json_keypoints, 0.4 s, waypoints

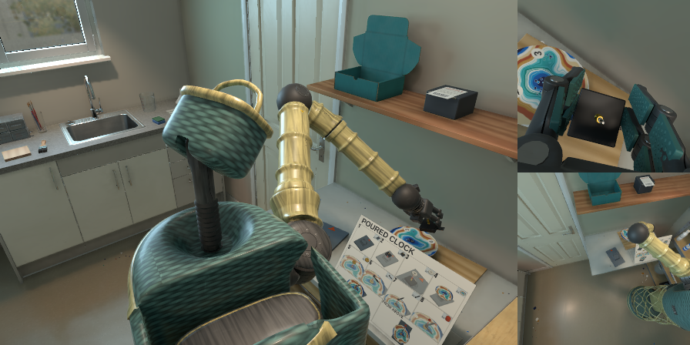R 214 -873 231, 7 -73 -68, -89 -35 28, 54. Base. Camera -514 150 1060, 79 -36 -49, -44 -90 -4
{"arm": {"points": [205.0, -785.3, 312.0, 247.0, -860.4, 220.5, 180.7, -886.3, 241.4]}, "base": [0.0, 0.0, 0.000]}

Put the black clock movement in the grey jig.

{"arm": {"points": [262.0, -793.2, 313.8, 329.1, -818.6, 211.4, 298.5, -878.6, 230.2]}, "base": [0.0, 0.0, 0.001]}
